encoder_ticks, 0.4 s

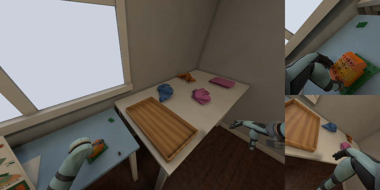R joints 2 144 -34 127 57 0 76, 379 -440 256, 0 0 -100, 100 0 0, 81, tips 13 -10 103, 18 89 104, 3 90 105. L joints 9 22 -10 119 31 -121 104, 424 309 60, 3 -3 -100, -66 -75 0, 41, tips 13 -11 104, 19 -64 105, 4 -65 105. Torso joints 246. Base. Head -1 28. Camera 148 -3 649, 82 -1 -58, -1 -100 0
2075,3681,1663,3489,2695,2047,2908,81,13,-10,103,18,89,104,3,90,105,2152,2296,1938,3402,2403,668,3229,41,13,-11,104,19,-64,105,4,-65,105,246,0,0,2048,2039,2368

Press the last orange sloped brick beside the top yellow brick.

2079,3681,1660,3490,2694,2047,2907,81,13,-10,103,18,89,104,3,90,105,2151,2293,1941,3406,2406,663,3228,42,13,-10,104,19,-66,105,4,-66,105,246,0,0,2048,2038,2368
